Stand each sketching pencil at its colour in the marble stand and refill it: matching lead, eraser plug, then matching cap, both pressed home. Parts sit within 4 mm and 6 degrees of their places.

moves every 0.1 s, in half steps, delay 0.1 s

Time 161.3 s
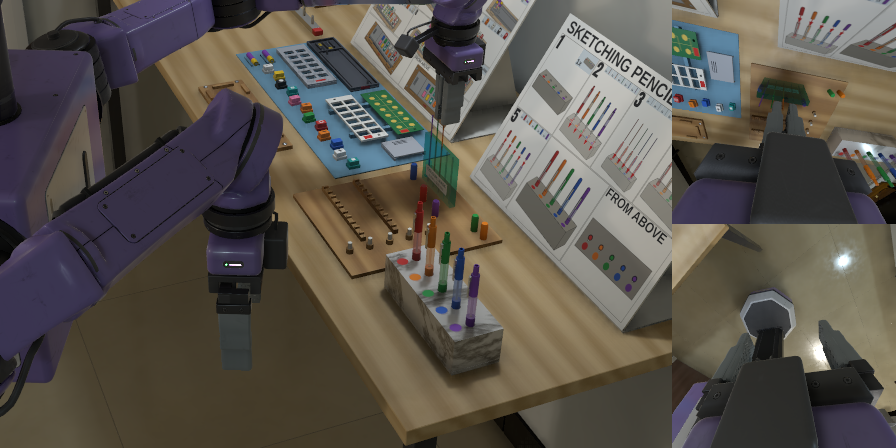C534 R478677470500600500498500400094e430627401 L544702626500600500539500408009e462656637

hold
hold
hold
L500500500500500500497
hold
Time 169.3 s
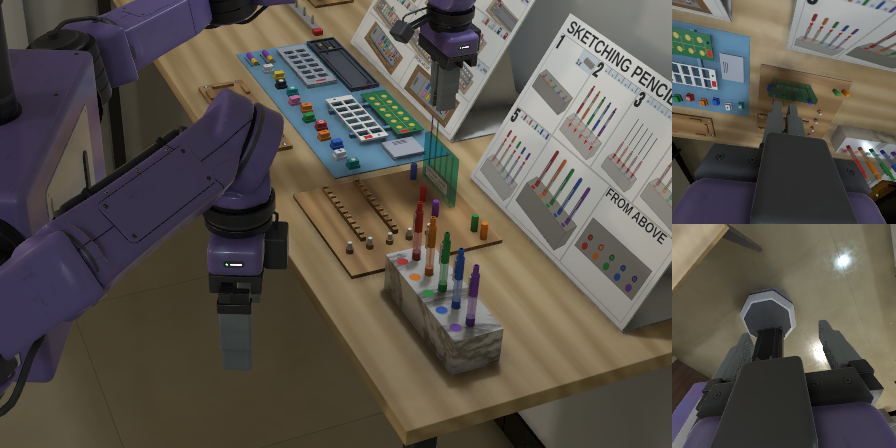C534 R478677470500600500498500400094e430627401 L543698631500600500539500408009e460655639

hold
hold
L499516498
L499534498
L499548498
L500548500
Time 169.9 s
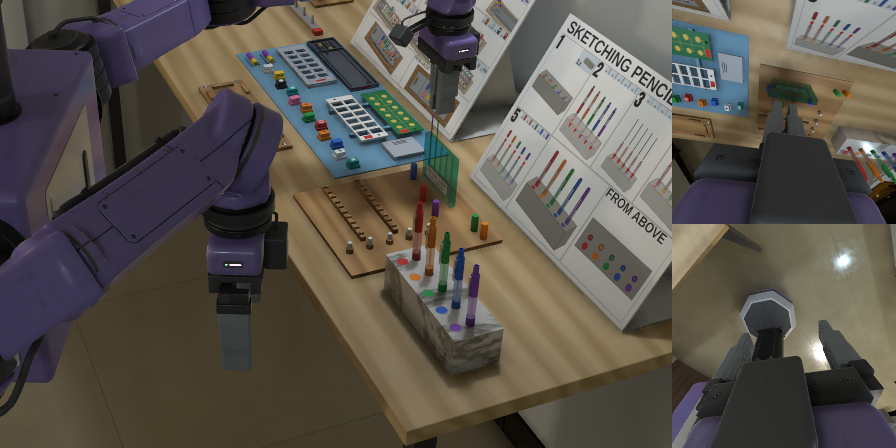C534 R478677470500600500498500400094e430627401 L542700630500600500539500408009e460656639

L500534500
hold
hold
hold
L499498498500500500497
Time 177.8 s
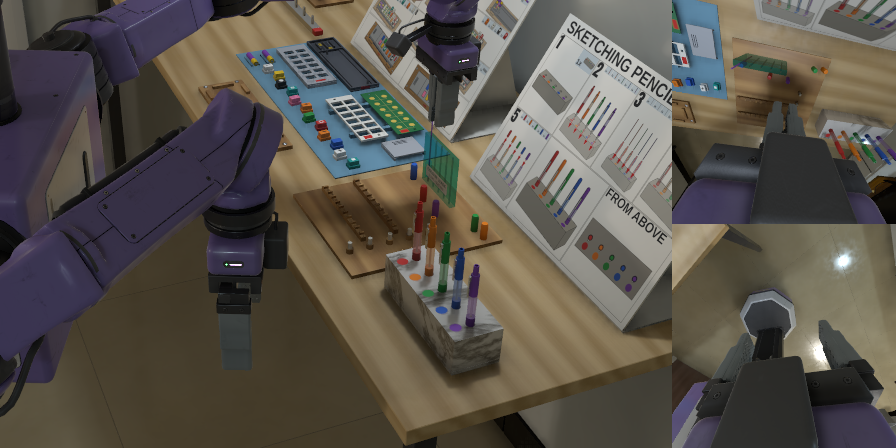C534 R478677470500600500498500400094e430627401 L540694614500600499539500408009e461651637

L501510618502500499500e484514517
L502522582
L501528548
hold
hold
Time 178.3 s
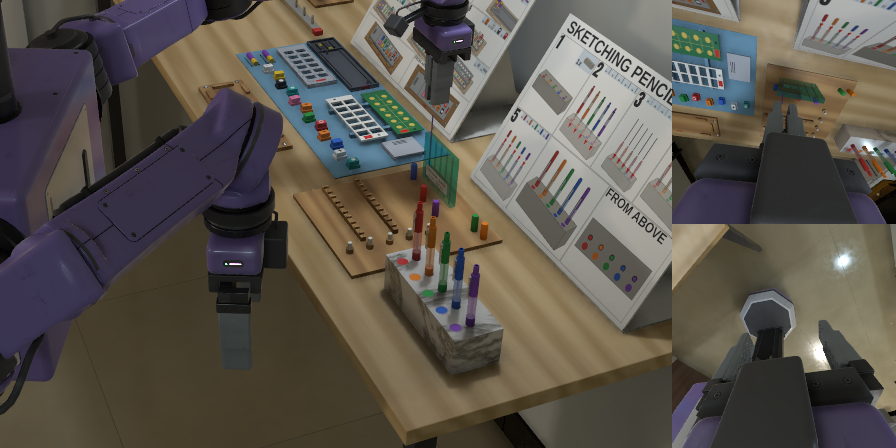C534 R478677470500600500498500400094e430627401 L541698634500600500539500408009e458654640

hold
hold
L500500500
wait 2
L499516498
L499532498
L499546498
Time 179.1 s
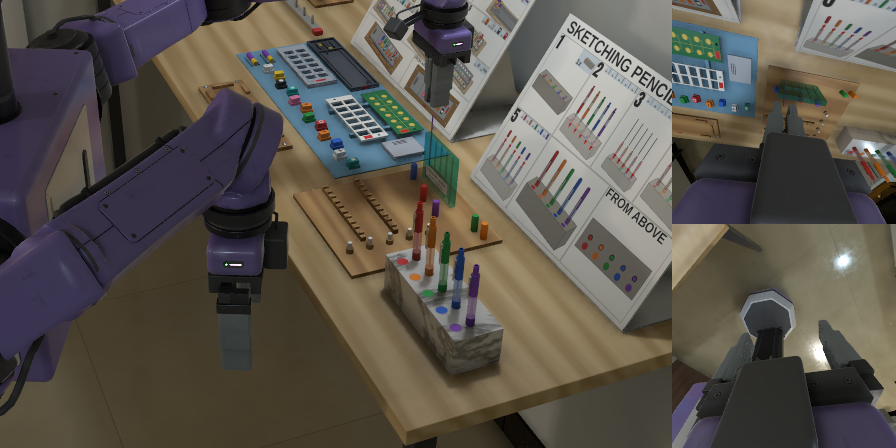C534 R478677470500600500498500400094e430627401 L541699635500600500539500408009e458655641

L500548500
L500534500
hold
hold
hold
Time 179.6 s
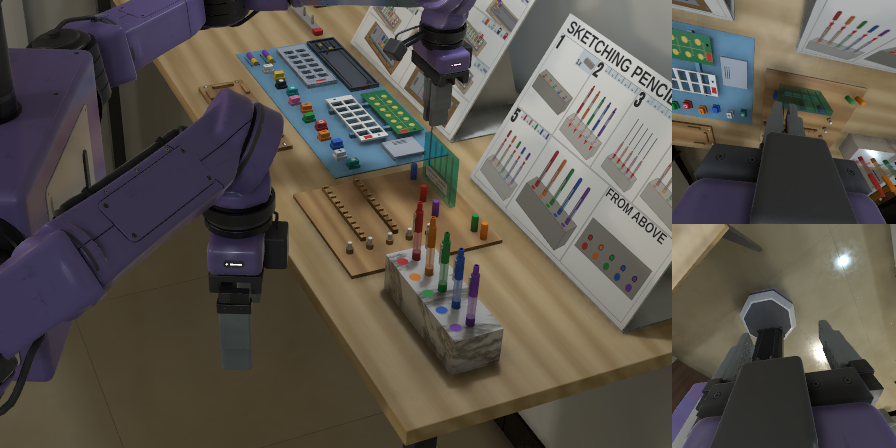C534 R478677470500600500498500400094e430627401 L541707635500600500539500408009e457657641

L500500500499500498497
hold
hold
L500500500500500500497
hold
hold
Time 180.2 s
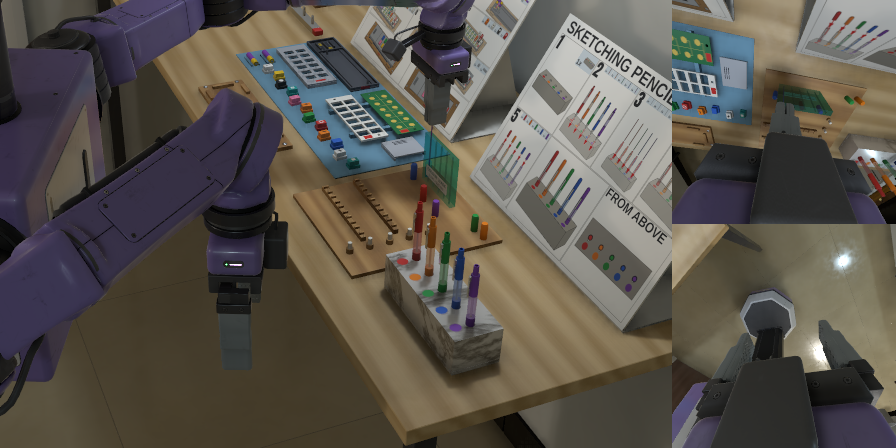C534 R478677470500600500498500400094e430627401 L541707635501600500539500408001e457657642

L500496500
L500478500
L500454500
L499420498
L499394498e511468487
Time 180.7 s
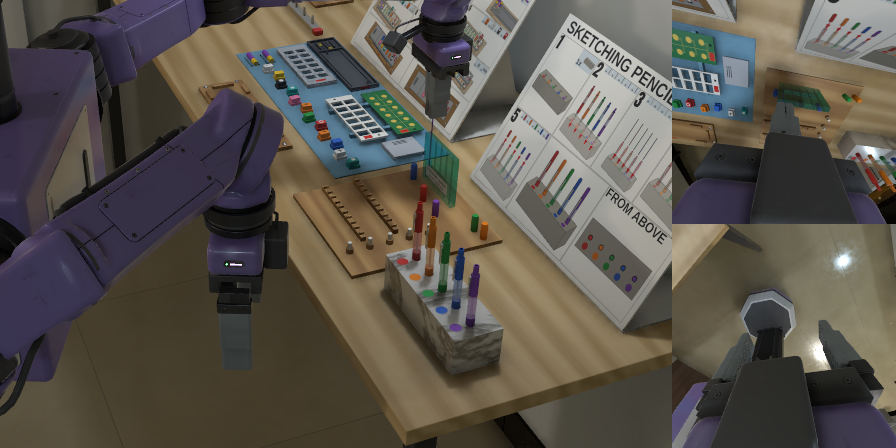C534 R478677470500600500498500400094e430627401 L541702635500600500539500408000e457656641

L499376496
L501376489
L503396458
L504422422
L505454389e521470469
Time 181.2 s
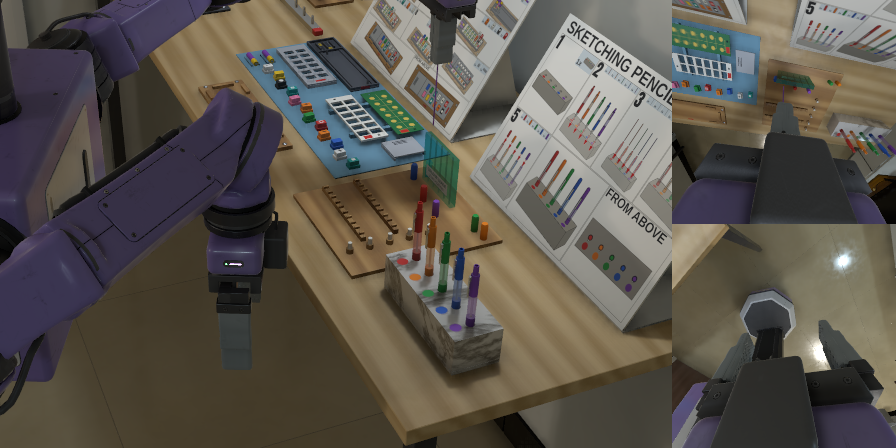C534 R478677470500600500498500400094e430627401 L541678631501600500539499408000e460647637

L505474374e525480468
L506486370e527482463
L508488369e530480459
L507490367e532476452
L505490366e532480450
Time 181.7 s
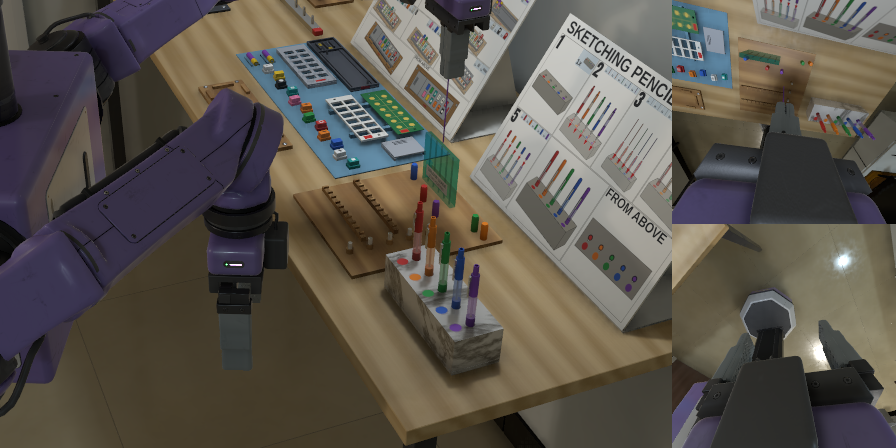C534 R478677470500600500498500400094e430627401 L542673604500600500539500408001e465642630

L505490368e534480443
L505490368e535482437
L508490369e534480428
L507490367e535482422
L507488367e533480414
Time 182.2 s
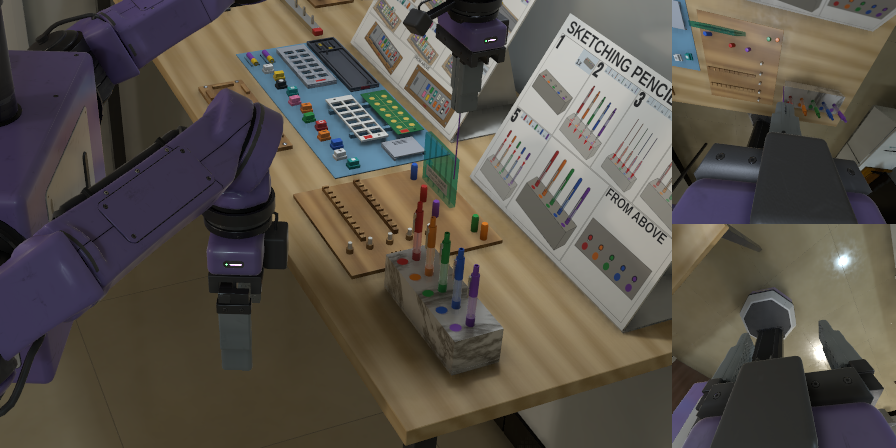C534 R478677470500600500498500400094e430627401 L544671576500600500539500408001e472637617

L505488368e530486411
L506490370e527488401
L506490370e523494396
L505490374e518496391
L505490382e512500391
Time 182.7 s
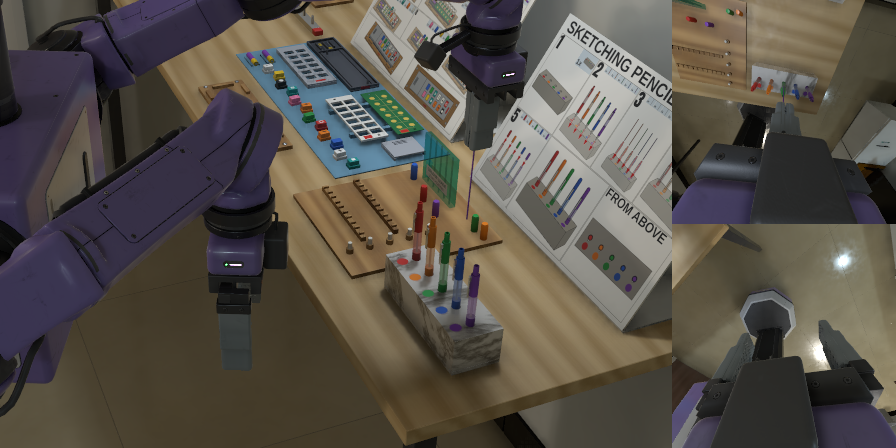C534 R478677470500600500498500400094e430627401 L545668548500600500539500408001e478634597

L504492401
L504494422
L504496453
L502498479
L501500496
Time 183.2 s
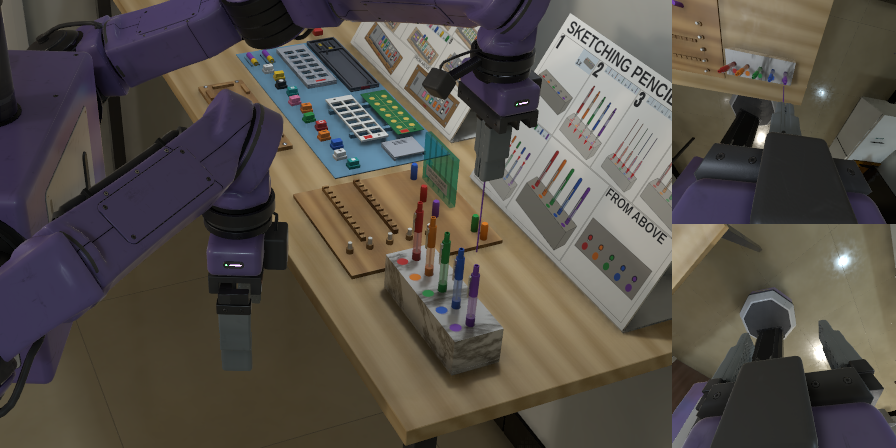C534 R478677470500600500498500400094e430627401 L546667530500600500539500408001e479634577

hold
hold
hold
hold
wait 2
L500512500
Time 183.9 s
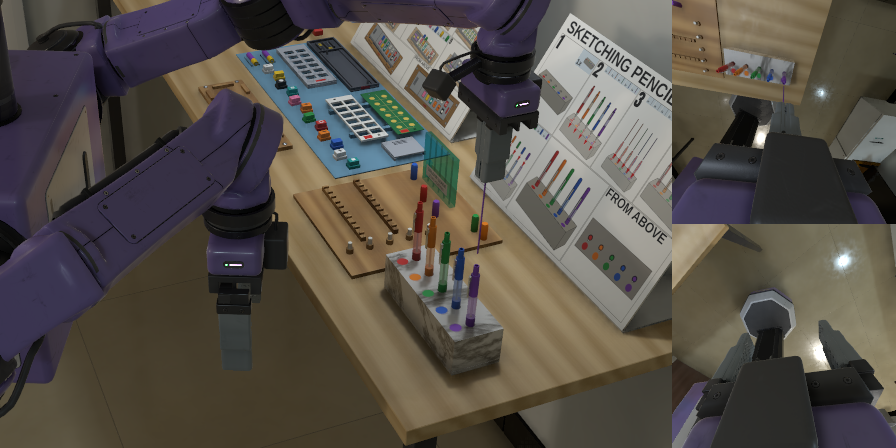C534 R478677470500600500498500400094e430627401 L546667530500600500539500408001e479634576

L502524499
L502530499
L502532499
L500546500
L498566501e513528532
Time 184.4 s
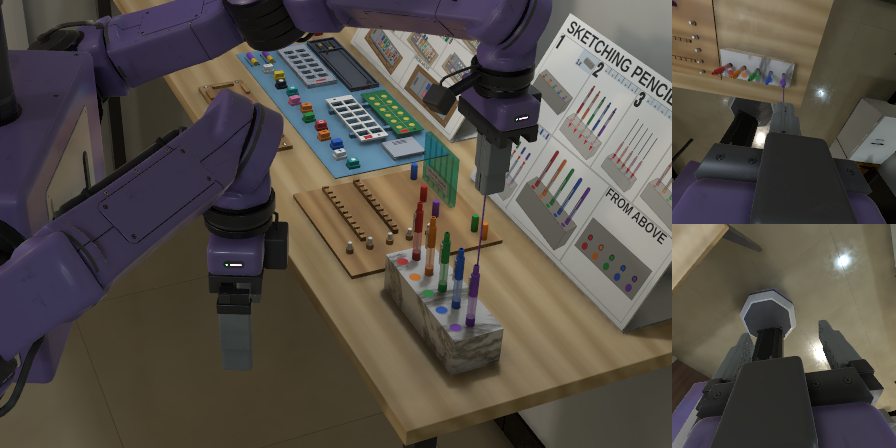C534 R478677470500600500498500400094e430627401 L546672530500600500539500408001e480636578

L498582501
L500586500498500501500
L500588500
L500584500
L499570498e510532514
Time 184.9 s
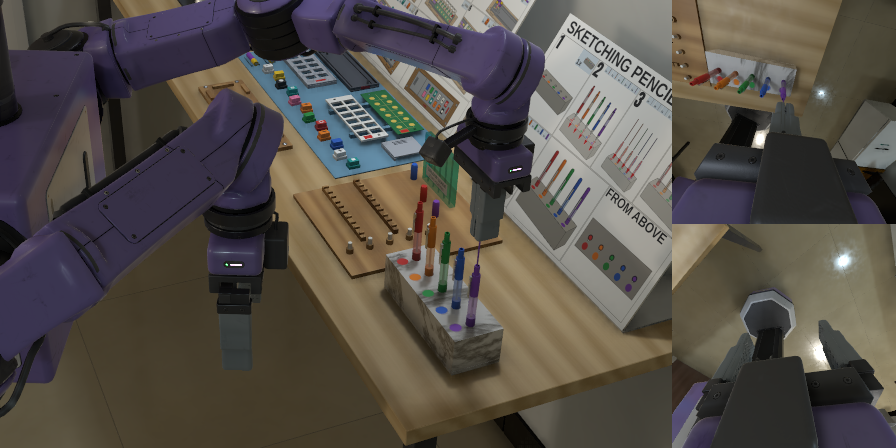C534 R478677470500600500498500400094e430627401 L546689530500600500539500408001e483642584

L500554500
L500532500
hold
hold
hold
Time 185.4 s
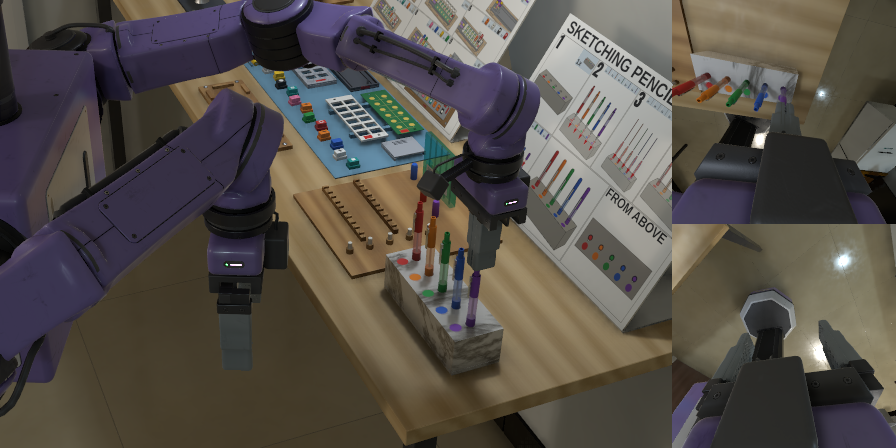C534 R478677470500600500498500400094e430627401 L546698530500600499539499408001e484646586

L500500500500500500513
hold
hold
hold
L498496501
L500482508
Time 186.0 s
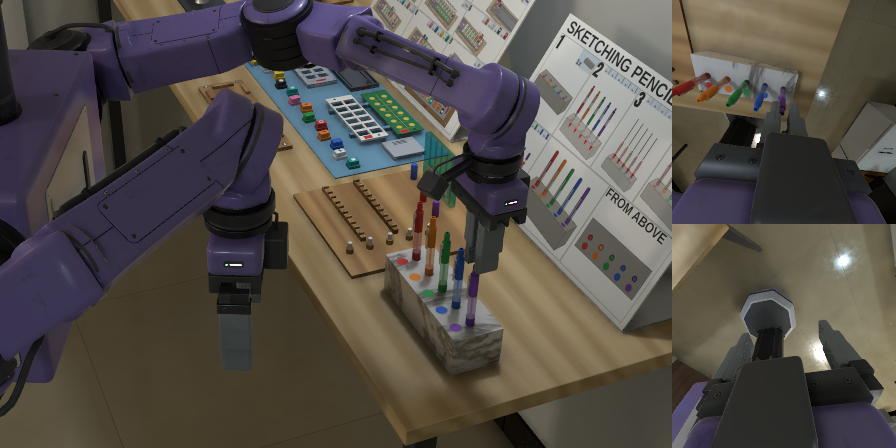C534 R478677470500600500498500400094e430627401 L546698530500600499539499408014e484646586

L504472522500504500500
L513484556498508501500
L520510590498514501500e497516563
L518534618496516499500e494528593
L510546626496518499500e485534606
